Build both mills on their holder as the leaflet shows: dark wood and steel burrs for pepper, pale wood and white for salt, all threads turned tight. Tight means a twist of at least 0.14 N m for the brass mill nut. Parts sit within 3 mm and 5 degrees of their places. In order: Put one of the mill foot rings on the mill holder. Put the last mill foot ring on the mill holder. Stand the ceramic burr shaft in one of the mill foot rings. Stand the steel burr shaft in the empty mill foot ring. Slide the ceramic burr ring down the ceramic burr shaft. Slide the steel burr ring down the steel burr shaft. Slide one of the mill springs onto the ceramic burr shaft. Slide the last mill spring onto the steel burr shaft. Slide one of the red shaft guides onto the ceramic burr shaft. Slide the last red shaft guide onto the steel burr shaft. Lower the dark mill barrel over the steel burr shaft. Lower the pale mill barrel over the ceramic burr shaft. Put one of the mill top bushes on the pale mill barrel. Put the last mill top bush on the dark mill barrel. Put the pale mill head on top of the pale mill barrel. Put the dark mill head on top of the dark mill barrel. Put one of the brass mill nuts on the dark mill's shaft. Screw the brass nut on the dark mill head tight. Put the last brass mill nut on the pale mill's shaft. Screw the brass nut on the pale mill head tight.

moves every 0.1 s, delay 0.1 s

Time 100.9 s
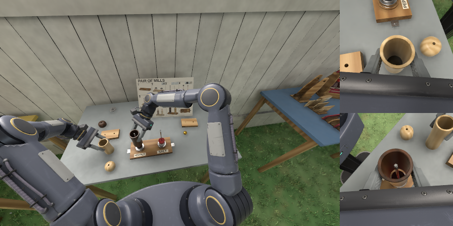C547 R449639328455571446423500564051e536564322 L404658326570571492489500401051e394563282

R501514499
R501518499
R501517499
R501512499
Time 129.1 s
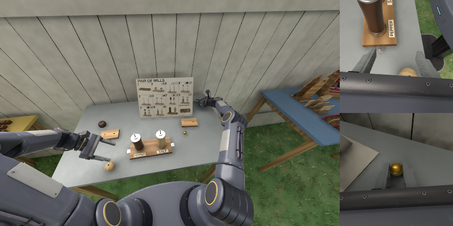C547 R555672444445550567578500563023e577611334 L419650310574568502503500400076e399549265

L472521476500500503500
L479515482
L487509489500500502500
L494504495
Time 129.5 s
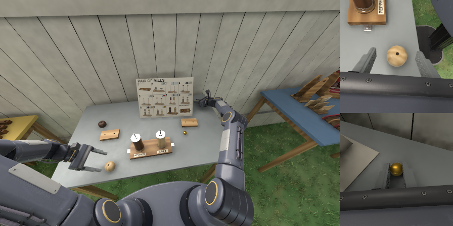C547 R555672444445550567578500563023e577611334 L408658301572570502503500400076e395552265

L499501498
hold
hold
L503504500
L506510500
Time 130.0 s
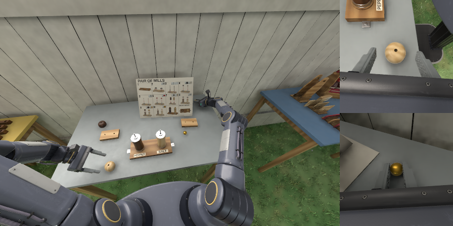C547 R555672444445550567578500563023e577611334 L407659301571570502503500400076e394553265

L509516499
L511520499
L510519499
L508516499
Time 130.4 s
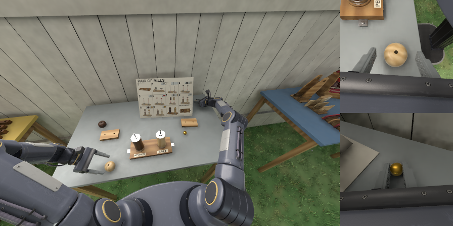C547 R555672444445550567578500563023e577611334 L411665301571570502503500400076e392556268

L506511499
L504507499
hold
hold
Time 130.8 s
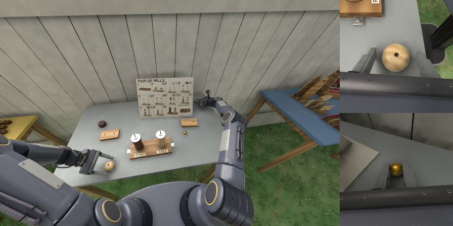C547 R555672444445550567578500563023e577611334 L414671301571570502503500400076e391559271

L500500499500500500460
L500500499500500500460
L500500500500500500460
L500499500500500500460
L500499499500500500460
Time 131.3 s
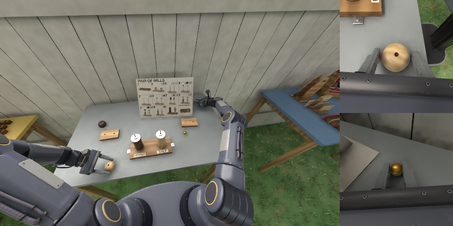C547 R555672444445550567578500563023e577611334 L414671301571570502503500400055e390559271

L500499499500500500490
L500500499500500500490
L500500499500500500490
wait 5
L501496499
L501491499
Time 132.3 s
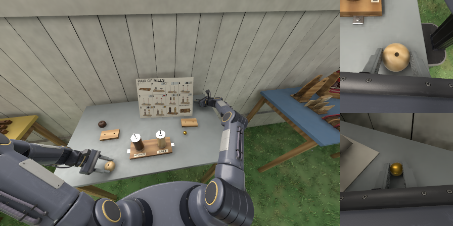C547 R555672444445550567578500563023e577611334 L414671301571570502503500400052e390559271

L502483500
L504475502
L509467505
L513459507500499500500
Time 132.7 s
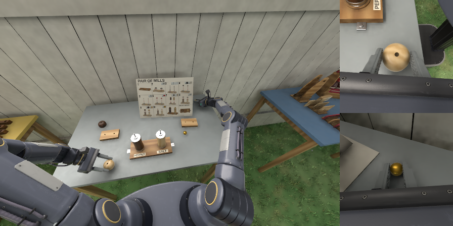C547 R555672444445550567578500563023e577611334 L414664301571571502503500400052e394554268

L518453509500498500500
L521451511500498499500
L522451512500498499500
L521451513500498499500
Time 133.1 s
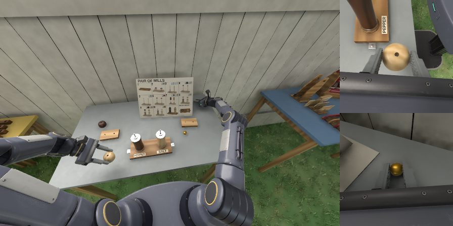C547 R555672445445550567578500563023e577611334 L421645306570571503505499400052e403544258

L521452512500498499500
L522454512501498500500
L526460514501498500500
L531469517500498499500
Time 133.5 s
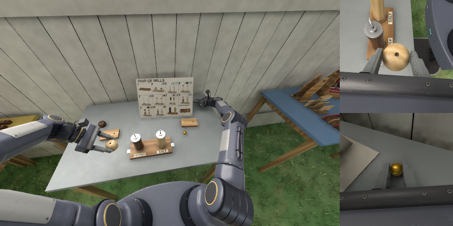C547 R555672445445550567578500563023e577611334 L431624312570571506508500400052e411539247

L537480521500498499500
L540491524500497499500
L543499525
L543503525501498500500
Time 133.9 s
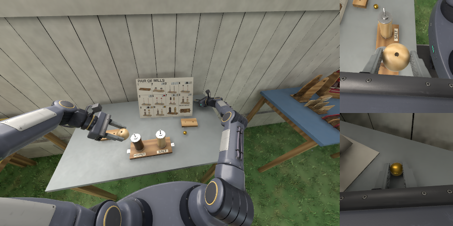C547 R555672445445550567578500563023e577611334 L446615321570571508512499401052e413538247

L537509521501497500500
L531514517
L521515511
L512512506501499500500
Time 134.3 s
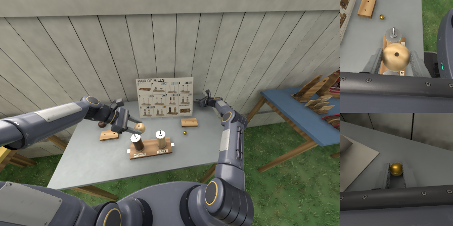C547 R555672444445550567578500563023e576611334 L463619330570570510514499401052e413539256

L504506502
L500502500
hold
hold
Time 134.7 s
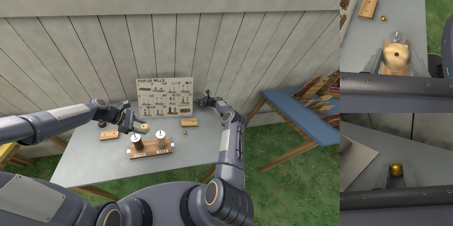C547 R555672444445550567578500563023e577611334 L466622332570570511515500401052e413540259

L507500500
L515500501
L523500502
L529500503
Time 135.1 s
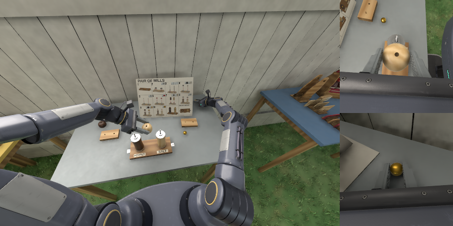C547 R555672444445550567578500563023e577611334 L471622333570570511515500401052e414540261

L531501504
L528501504
L520502502
L512504501
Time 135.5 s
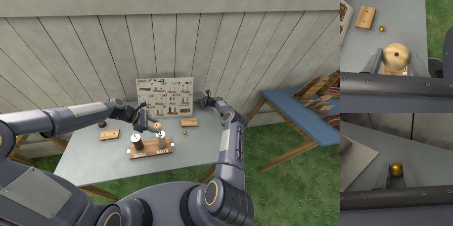C547 R555672444445550567578501563023e576611334 L483623335570570511515500401052e416541266

L506506499
L502508499
L500513499
L500518499
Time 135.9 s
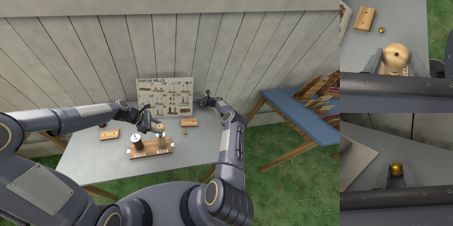C547 R555672444445550567578500563023e576611334 L486626335570570511515500401052e417541269

L500518499
L499514499
L499509499
L499505499
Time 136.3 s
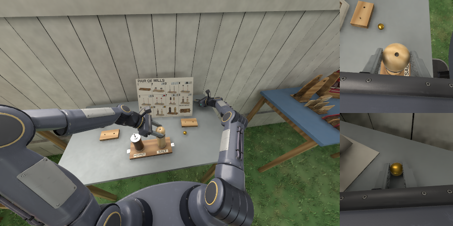C547 R555672444445550567578501563023e577611334 L486634335570570511515500401052e417543273

L500503499
L500502499
L499502499
L499502499
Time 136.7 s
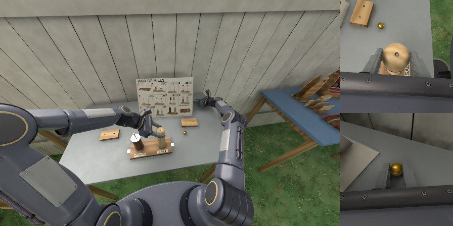C547 R555672444445550567578500563023e577611334 L486635335570570511515500401052e417544275

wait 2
L499501499
L499500499
L499498498
L499496498
hold
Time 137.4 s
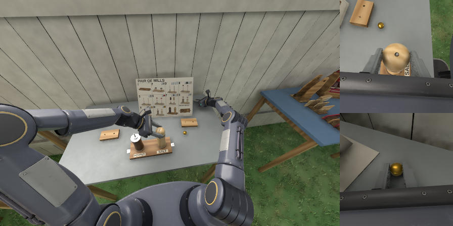C547 R555672444445550567578501563023e577611334 L486634335570570511515500401052e417544274

hold
L500501499
L500502499
L499502499
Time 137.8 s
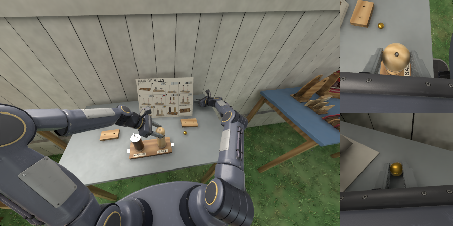C547 R555672444445550567578501563023e577611334 L486634335570570511515500401052e417544274

L499502499
hold
L500501499
hold
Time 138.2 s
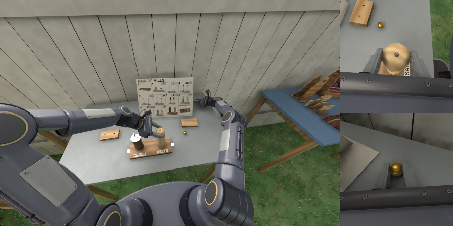C547 R555672444445550567578500563023e577611334 L486635335570570511515500401052e416544275

hold
hold
L499501499
L499502499
L500502499
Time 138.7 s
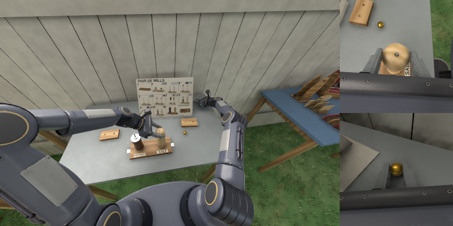C547 R555672444445550567578500563023e577611334 L486636335570570511515500401052e416544275

L500502499500500500515
hold
hold
hold
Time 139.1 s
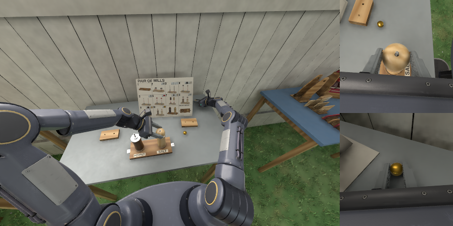C547 R555672444445550567578500563023e577611334 L486637335570570511515500401055e416545276

hold
hold
L499499499
L498496499
L495493498
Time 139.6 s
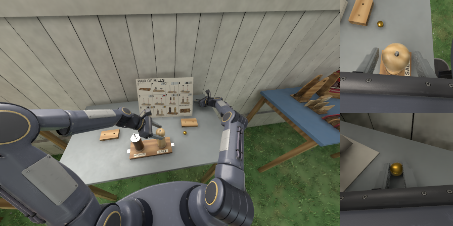C547 R555672444445550567578500563023e577611334 L486637335570570511515500401067e416545276

L491487498
L486482497500500500510
L480478499500499500500
L475475502500498500500
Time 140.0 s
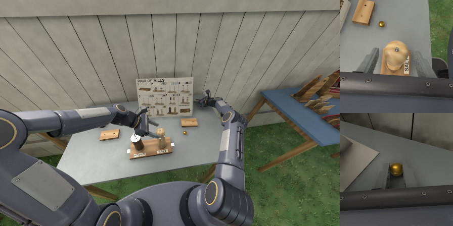C547 R555672444445550567578500563023e576611334 L481630335570570511516500401067e416543271

L468474507500497500500
L462473511500496500500
L457473513500495500500
L456476514500494500500
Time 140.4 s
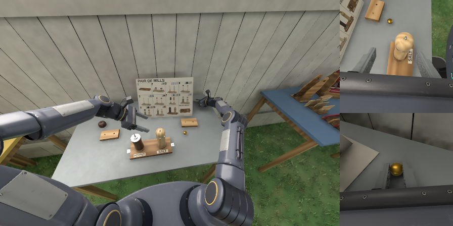C547 R555672444445550567578500563023e577611334 L466619338569570515521500402077e414540262

L456484515500494500500
L456493515500494500500
L456506515500494500500
L455516515500494500500
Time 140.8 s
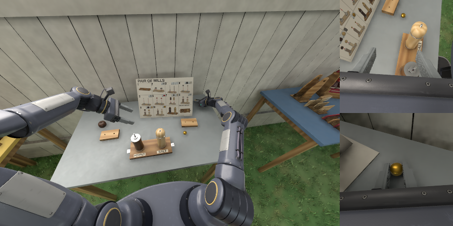C547 R555672444445550567578500563023e577611334 L446613345568570521530500405077e412541260

L455523515500494500500
L455525515500494500500
L455526515500494500500
L455526515500494500500
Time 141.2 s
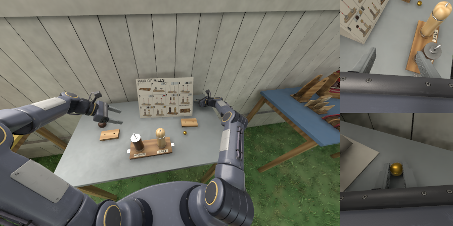C547 R555672444445550567578500563023e577611334 L427624352566570527538499408077e407546268

L454526515500493501500
L456525515501493501500
L455526515501493500500
L454527515500494500500
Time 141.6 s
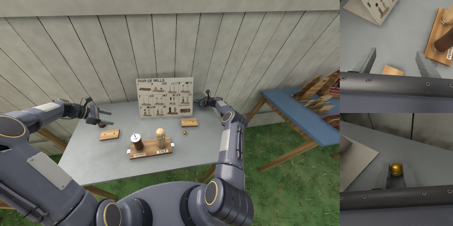C547 R555672444445550567578500563023e577611334 L407635359563570533547500412077e400554277

L455526515500494500500
L455526515500494501500
L456525514500494501500
L456525515501493500500
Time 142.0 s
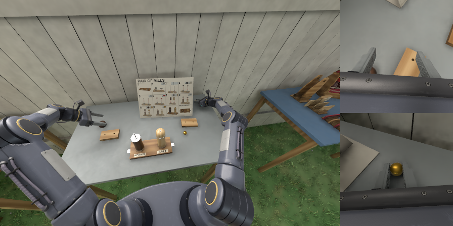C547 R555672444445550567578500563023e577611334 L387647366559571538555499416077e392567285

L459523514501493500500
L464520512500495500500
L474515508500496501500
L484509505
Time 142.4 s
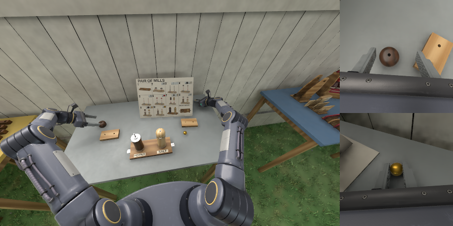C547 R556672444445550567578500563023e577611334 L370657372556571543561499421077e385584291

L493503502
hold
hold
hold
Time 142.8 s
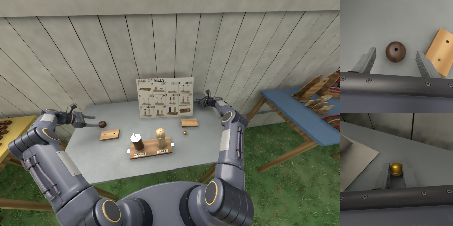C547 R556672444445550567578500563023e577611334 L367659373555571544562500422077e384590293

hold
hold
L501498499
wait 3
L503504501
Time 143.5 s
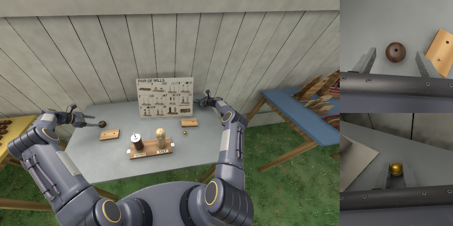C547 R555672444445550567578500563023e577611334 L367659373555571544562500422077e384589293

L505510503
L508517504
L510521505
L509521505
